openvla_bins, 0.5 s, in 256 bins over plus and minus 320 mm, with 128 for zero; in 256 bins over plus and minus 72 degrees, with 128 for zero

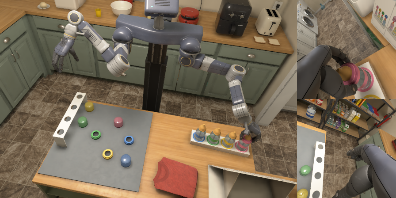R -417 -179 1097, -6 68 73, -58 57 -58, 96, tips 15 -12 123, 21 106 124, 4 106 125, -13 107 122, -28 104 102. L 560 225 1191, -6 68 73, -99 -14 4, 50, tips 16 -14 124, 24 -78 125, 6 -80 125, -9 -41 58, -21 -41 52. Base. Camera 1113, 7 -68 -73

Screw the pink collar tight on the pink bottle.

128 128 128 128 128 128 255 128 128 128 128 128 128 128 128 128 128 128 128 128 128 128 128 128 129 123 190 194 95 128 128 128 128 128 128 128 128 128 128 127 127 128 128 128 128 128 128
